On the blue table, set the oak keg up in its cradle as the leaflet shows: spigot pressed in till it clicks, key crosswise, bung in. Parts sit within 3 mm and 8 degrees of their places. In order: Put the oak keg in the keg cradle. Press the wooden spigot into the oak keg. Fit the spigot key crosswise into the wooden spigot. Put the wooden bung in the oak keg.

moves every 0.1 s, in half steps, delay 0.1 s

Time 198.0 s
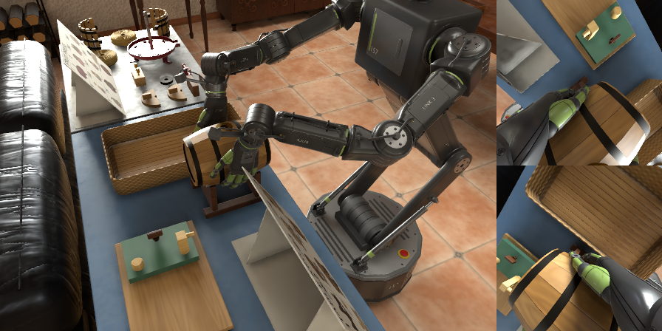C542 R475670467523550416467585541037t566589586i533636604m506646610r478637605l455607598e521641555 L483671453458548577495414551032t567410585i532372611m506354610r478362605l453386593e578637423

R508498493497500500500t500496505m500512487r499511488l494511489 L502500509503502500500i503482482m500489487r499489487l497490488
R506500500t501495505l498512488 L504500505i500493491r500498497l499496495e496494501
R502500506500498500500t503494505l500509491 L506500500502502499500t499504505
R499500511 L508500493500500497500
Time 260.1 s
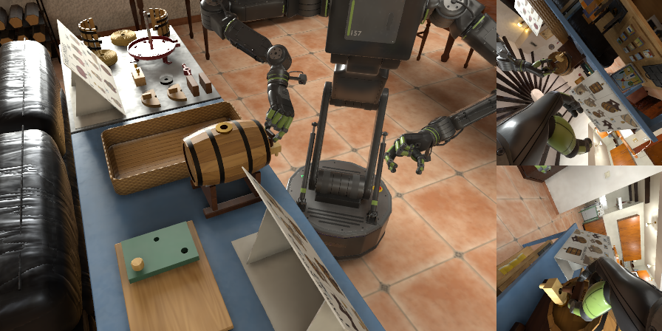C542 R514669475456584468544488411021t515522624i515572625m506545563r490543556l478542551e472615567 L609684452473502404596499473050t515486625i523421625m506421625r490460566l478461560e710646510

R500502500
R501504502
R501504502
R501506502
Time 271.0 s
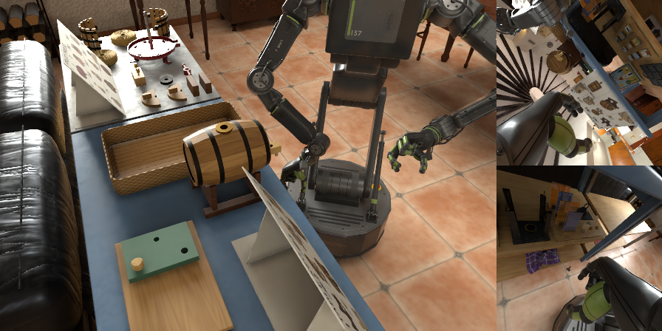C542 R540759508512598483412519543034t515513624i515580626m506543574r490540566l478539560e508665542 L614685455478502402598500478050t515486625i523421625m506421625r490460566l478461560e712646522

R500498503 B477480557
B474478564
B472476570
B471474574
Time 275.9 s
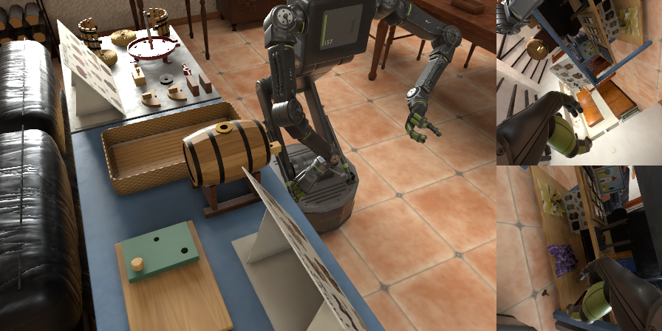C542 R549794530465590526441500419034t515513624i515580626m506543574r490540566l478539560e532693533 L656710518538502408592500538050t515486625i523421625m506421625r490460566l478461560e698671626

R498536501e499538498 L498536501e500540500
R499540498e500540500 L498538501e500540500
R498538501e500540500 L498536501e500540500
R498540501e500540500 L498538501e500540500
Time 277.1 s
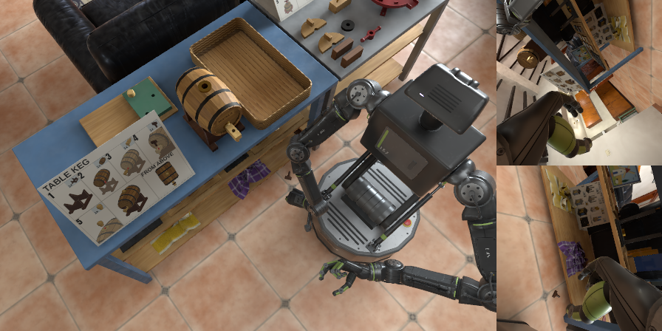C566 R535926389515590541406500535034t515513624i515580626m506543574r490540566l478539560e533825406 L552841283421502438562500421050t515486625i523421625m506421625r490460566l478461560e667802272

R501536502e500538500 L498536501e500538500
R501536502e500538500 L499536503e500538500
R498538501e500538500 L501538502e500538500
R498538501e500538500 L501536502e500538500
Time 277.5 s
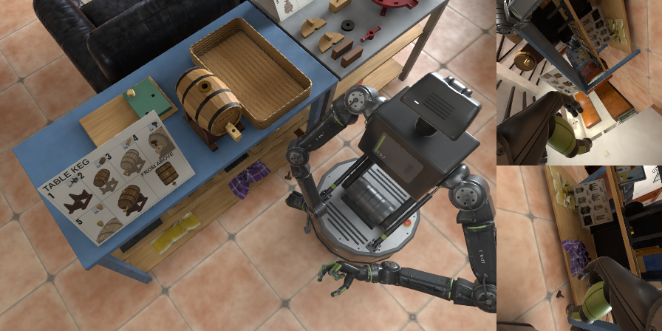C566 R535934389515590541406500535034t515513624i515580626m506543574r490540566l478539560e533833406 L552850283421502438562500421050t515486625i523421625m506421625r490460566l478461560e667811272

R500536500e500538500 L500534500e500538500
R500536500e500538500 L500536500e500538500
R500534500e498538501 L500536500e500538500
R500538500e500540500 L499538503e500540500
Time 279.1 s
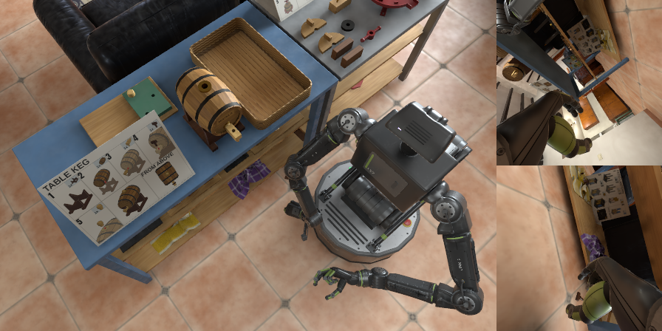C566 R535969389515590541406500535034t515513624i515580626m506543574r490540566l478539560e533868406 L552884283421502438562500421050t515486625i523421625m506421625r490460566l478461560e667845272

R498528501e493534503 L500526500e501534497
R498522501e495526503 L498520501e501526497
R500514500e498518501 L499516503e500518500
R500508500e502510499 L500508500e500510500
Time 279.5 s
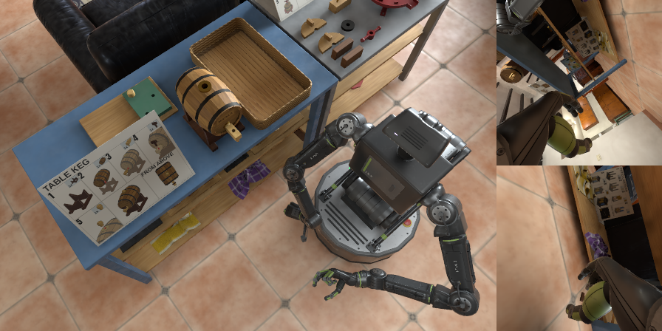C566 R535974389515590541406500535034t515513624i515580626m506543574r490540566l478539560e532874407 L552889283421502438562500421050t515486625i523421625m506421625r490460566l478461560e668851271

hold
hold
R496504515500498500500
R492510535 L499500503
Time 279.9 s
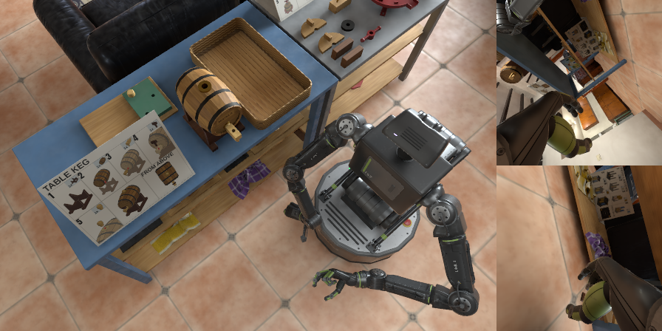C566 R535974391515590541406500534034t515513624i515580626m506543574r490540566l478539560e531874408 L552890283421502438562500421050t515486625i523421625m506421625r490460566l478461560e668851271

R488518559502496499500 L499500503
R484522578
R482526590502496499500
R482526590502494499500
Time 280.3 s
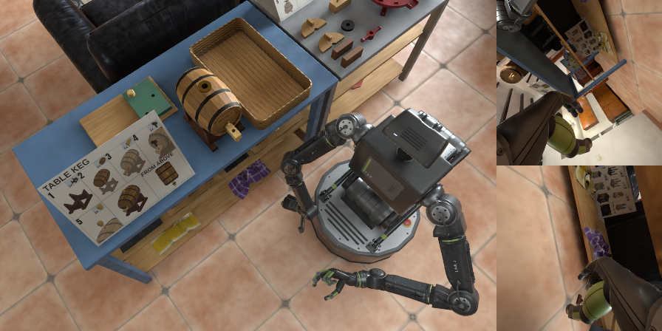C566 R531979407514589543405499532034t515513624i515580626m506543574r490540566l478539560e529874417 L552890283421502438562500421050t515486625i523421625m506421625r490460566l478461560e668852271

R487526586502494499500
R493526580
R501526572500498500500
R510526568502496499500
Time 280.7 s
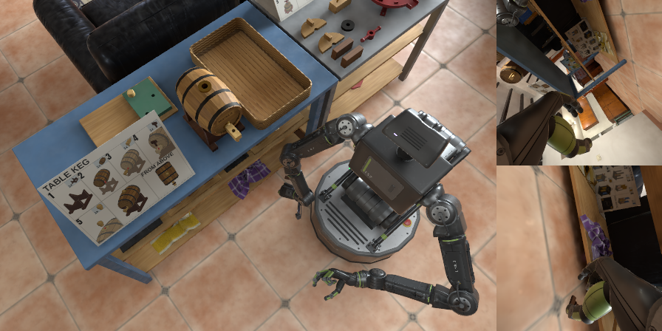C566 R529985425513589544404499529034t515513624i515580626m506543574r490540566l478539560e530875426 L552890283421502438562499421050t515486625i523421625m506421625r490460566l478461560e668852271

R514526562
R512524563502498499500
R512524563
R513522556500498500500
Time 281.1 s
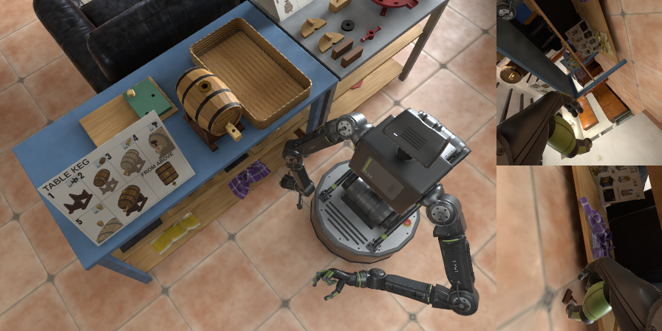C566 R532991439512588545404500527034t515513624i515580626m506543574r490540566l478539560e533878431 L552890283421502438562499421050t515486625i523421625m506421625r490460566l478461560e668852271

R510518544
R505512531500498500500
R503504516
R500500504
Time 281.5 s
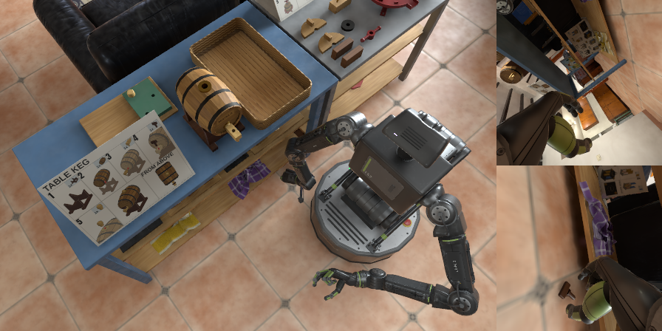C566 R533994446511588545403499525034t515513624i515580626m506543574r490540566l478539560e536880434 L552890284421502438562499421050t515486625i523421625m506421625r490460566l478461560e668852271

hold
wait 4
R499500498
hold
hold
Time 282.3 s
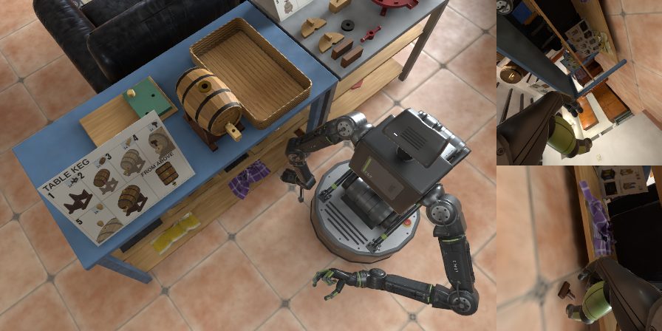C566 R533994446512588545403499526034t515513624i515580626m506543574r490540566l478539560e536880434 L552890284421502438562499421050t515486625i523421625m506421625r490460566l478461560e668852271

hold
R500506504494498501500t500496500i500504500
R499514512487498501500
R498520519482496504500
R499522522478494504500
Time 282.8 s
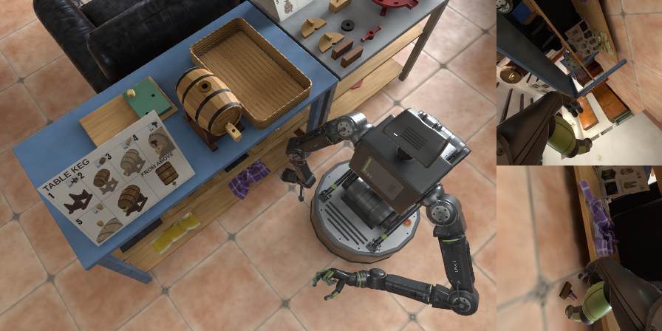C566 R532997447510591540403500524038t515510624i515584626m506543574r490540566l478539560e537881437 L552890284421502438562499421050t515486625i523421625m506421625r490460566l478461560e668852271

R501520522479496503500
R499516516484498503500
R499508507
hold
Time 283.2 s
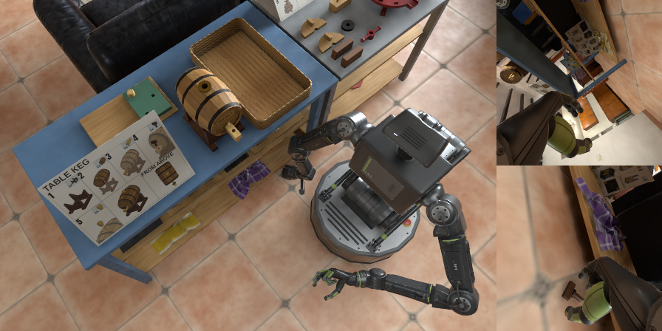C566 R532999450506596527402500521039t515509624i515584626m506543574r490540566l478539560e539882437 L552890284421502438562499421050t515486625i523421625m506421625r490460566l478461560e668852271

hold
hold
R499504498504498498500
R498508496508498498500
R498510496513500499500
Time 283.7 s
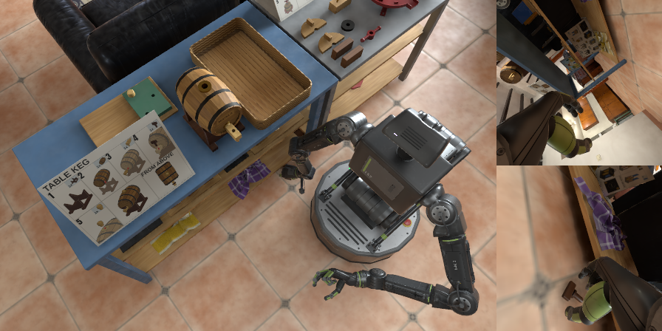C566 R532999450506596529402500520039t515509624i515584626m506543574r490540566l478539560e540883436 L552890284421502438562499421050t515486625i523421625m506421625r490460566l478461560e668852271

R498510496513500499500
R498508496510498498500
R499508498508498498500
R499508498504500498500e512508501
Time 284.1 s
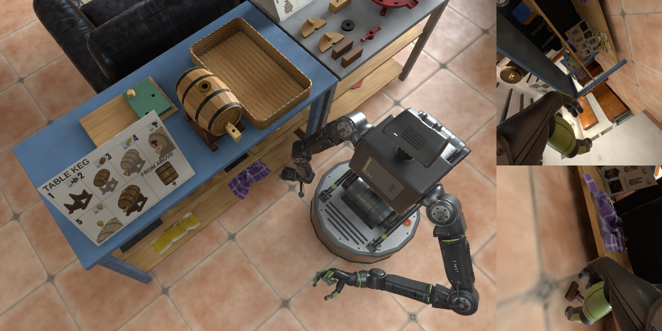C566 R531999450507593537402500520039t515509624i515584626m506543574r490540566l478539560e544885433 L552890284421502438562499421050t515486625i523421625m506421625r490460566l478461560e668852271

R500506500
R499504503
R500504500
R500506500
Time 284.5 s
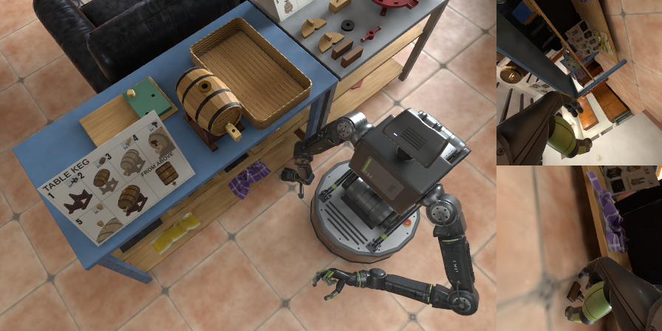C566 R531999450508592537402501520039t515509624i515584626m506543574r490540566l478539560e545886433 L552890284421502438562499421050t515486625i523421625m506421625r490460566l478461560e668852271

R500506500
R500498500
R502498499i500501500
R500500500
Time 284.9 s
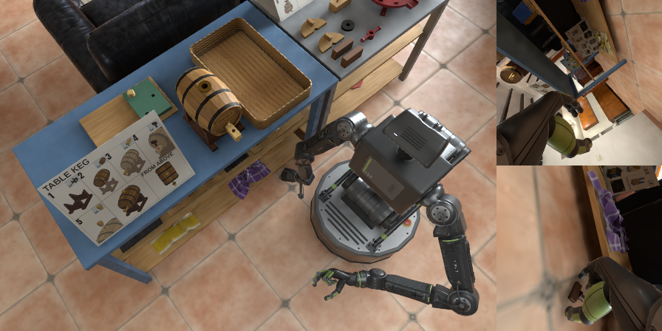C566 R531999450508592537402500520039t515509624i515584626m506543574r490540566l478539560e546887433 L552890283421502438562499421050t515486625i523421625m506421625r490460566l478461560e668852271

hold
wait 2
R500496500t500503500i500497500
R500494500501500502500t500505500i500495500
R501494497502500508500i500495500
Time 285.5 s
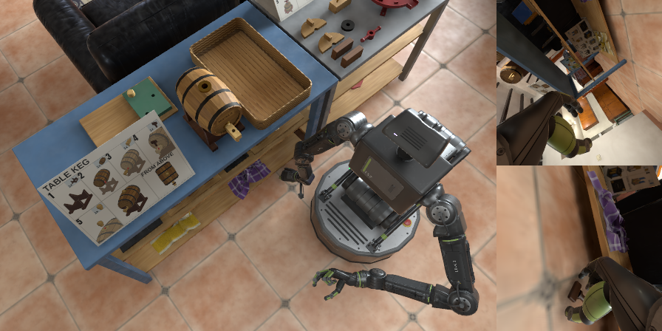C566 R531999450507592538402500520036t515511624i515582625m506543574r490540566l478539560e545886433 L552890284421502438562499421050t515486625i523421625m506421625r490460566l478461560e668852271

R506498493501500513500t500504500
R506498495501500513500t500503500i500496500
R505498496501500511500i500499500
R503500496499500507500t500504500i500495500l501500499
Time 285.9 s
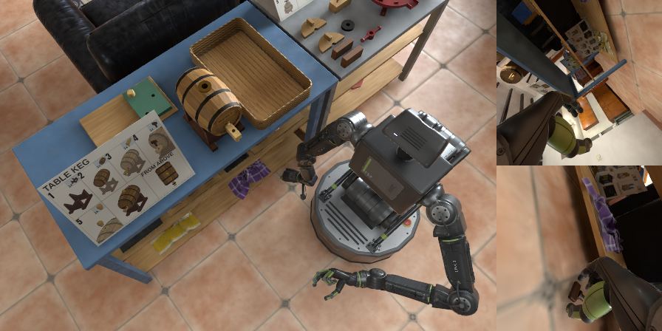C566 R532999449499592538403491520030t515515624i515577626m506543574r490540566l478539560e549888432 L552890284421502438562499421050t515486625i523421625m506421625r490460566l478461560e668852271

R501502497t499500500i500501500l501500500
Rt500499500
R501502502
hold
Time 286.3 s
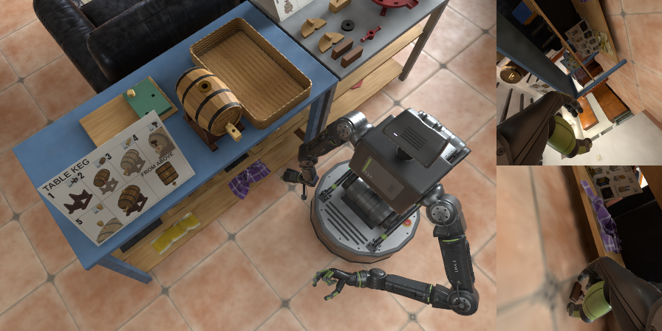C566 R532999449498593538403490520030t515515624i515578625m506543574r490540566l479539560e551889432 L552890284421502438562499421050t515486625i523421625m506421625r490460566l478461560e668852271

hold
R498500501501500497500t500505500i500495500
R498500501499500494500
Rt500505500i500495500
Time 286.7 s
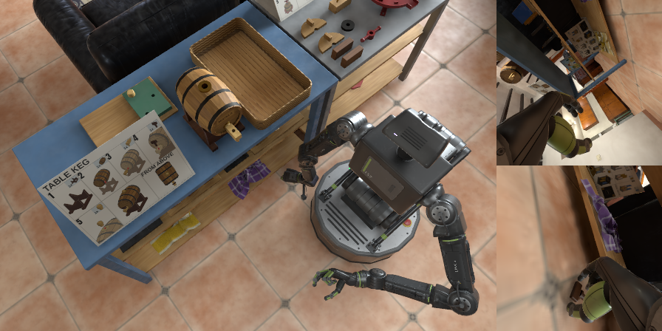C566 R532999449500593538402492520025t515519624i515575626m506543574r490540566l479539560e550888432 L552890283421502438562499421050t515486625i523421625m506421625r490460566l478461560e668852271

Rt500504500i500494500
Rt500504500
Rt500501500i500498500
Rt501506499i501493499m500500499r500501499l500500499
Rt501511497i502488497m500500497r500500497l500500497
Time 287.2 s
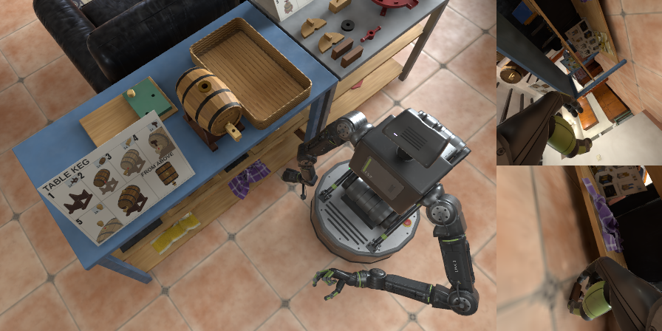C566 R532999449501593538402492520022t515521625i515572626m506543574r490540566l479539559e549888432 L552890284421502438562499421050t515486625i523421625m506421625r490460566l478461560e668852271

Rt501513497i502487497
Rt501514497i502486496m500500497r500500497l501500497
Ri501486497m500500497r500500497l501500498
Rm500500497r500500497l500500498
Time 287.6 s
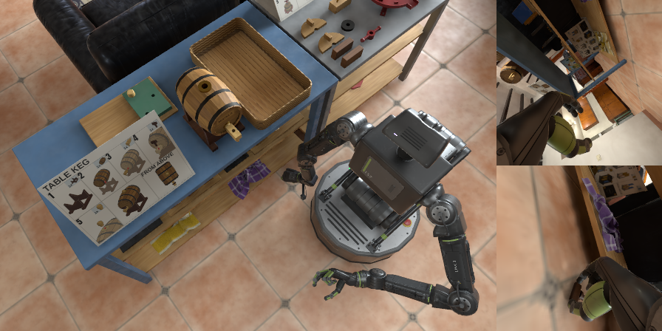C566 R532999449501593538402492520021t515521624i515571625m506543570r491540562l479540556e549888432 L552890284421502438562499421050t515486625i523421625m506421625r490460566l478461560e668852271

Rm500500497r500500497l500500498
hold
R500498500m500500497r500501497l500501498
R500494500
R499490498m500500497l500501498
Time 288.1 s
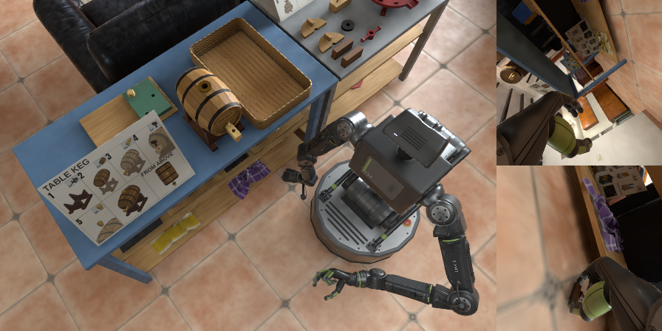C566 R532999449501593538402492520020t515522624i515571625m507543566r491540558l479540553e548888432 L552890283421502438562499421050t515486625i523421625m506421625r490460566l478461560e668852271

R501490497m500501498r499501499
R500488500
R503486496t501510498i502491498m500501499r499501499l500501499
R502488495t500505500i500496500r500502499
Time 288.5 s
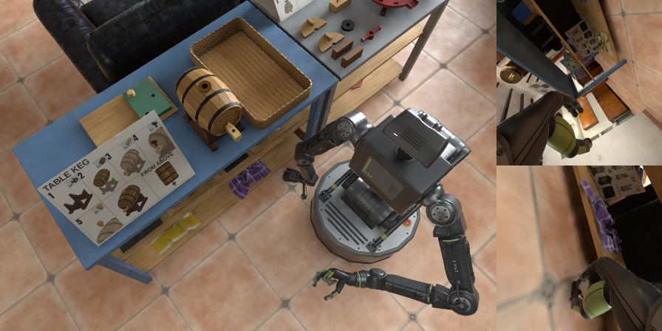C566 R532999448501593538402492520004t516532622i516559623m507544563r490541557l478541552e545886433 L552890283421502438562499421050t515486625i523421625m506421625r490460566l478461560e668852271

R503492496t500503500i500497500
Rt499496503i499505503m500499511r500498510l501497508
Rt499498502i499503502
Rt499500502i499501502
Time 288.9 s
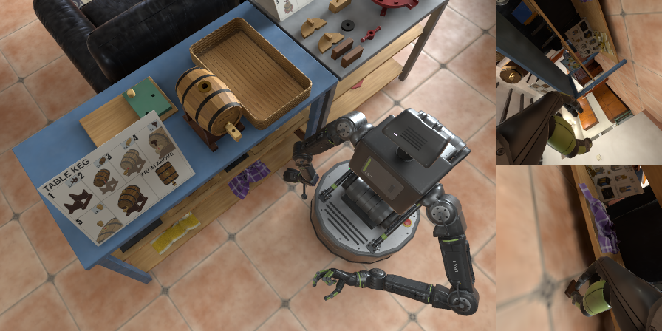C566 R533999447501593538402492520002t516534623i516559625m507543569r490540561l479540555e544885433 L552890284421502438562499421050t515486625i523421625m506421625r490460566l478461560e668852271

Rt500504500i500496500
Rt500505500i501495500
Rt500505500i501494500
Rt500504500
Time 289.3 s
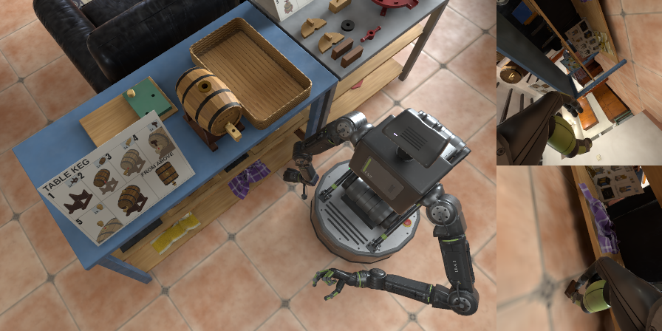C566 R533999447501593538402492520000t515537624i516556626m507543574r490540566l479539559e544885433 L552890284421502438562499421050t515486625i523421625m506421625r490460566l478461560e668852271

Rt500504500i501495500
Rt500501500i500499500
Rt499490503i498514503
Rt500474503i498533502
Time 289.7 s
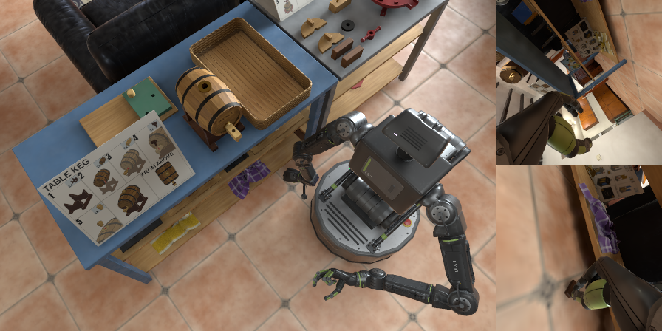C566 R533999447501593538402492520000t515540625i517554626m507544574r490540566l479539559e544885433 L552890284421502438562499421050t515486625i523421625m506421625r490460566l478461560e668852271

Rt501465501i499543499
Rt501462497i500538495
Rt500470495
Ri500512497
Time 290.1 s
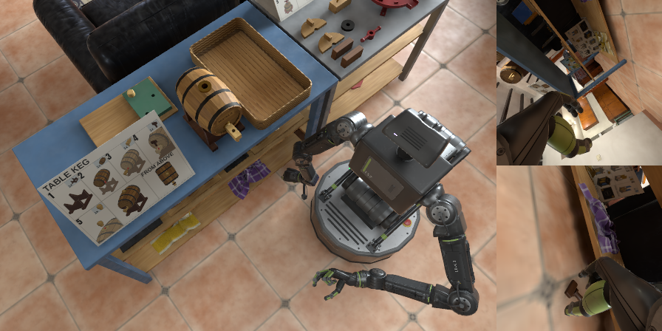C566 R533999447501593538402492520056t516500626i515597626m507544574r490540566l479539559e544885433 L552890283421502438562499421050t515486625i523421625m506421625r490460566l478461560e668852271

hold
hold
hold
hold
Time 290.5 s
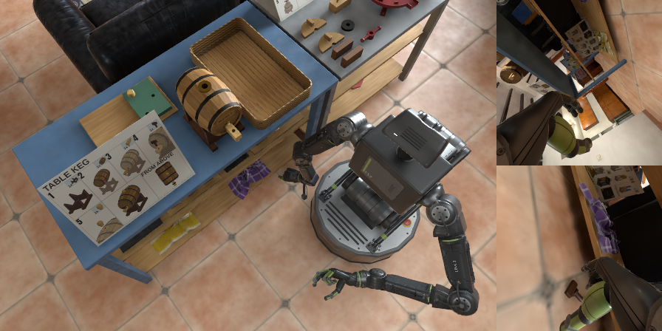C566 R533999447501593538402492520072t515487623i515606624m507544574r490540566l479539559e544885433 L552890284421502438562499421050t515486625i523421625m506421625r490460566l478461560e668852271

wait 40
R498500501499504498500t500516501i500484500
R496500502497508499500t500517500i500482499
R496500502497508499500t500515497i500485495
R496502502497508499500t500510491i501487483
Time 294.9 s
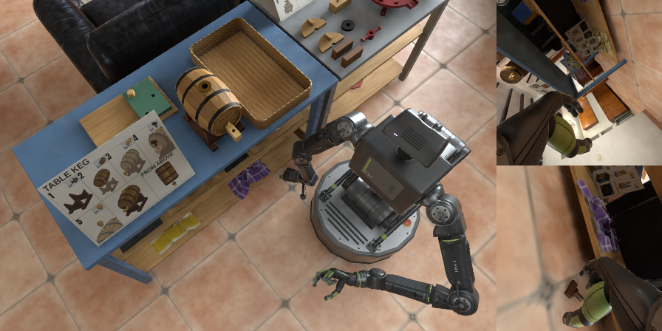C566 R533999448503593536403493525046t515504623i515587622m507544574r490540566l479539559e543885433 L552890284421502438562499421050t515486625i523421625m506421625r490460566l478461560e668852271

R496502502497508499500t501511484i501492487
R497500504496508497500t501509495i500499501r500501499
R496500502498510496500t499501497i500500497r500501500
R496502502499510498500t499499499i500499498
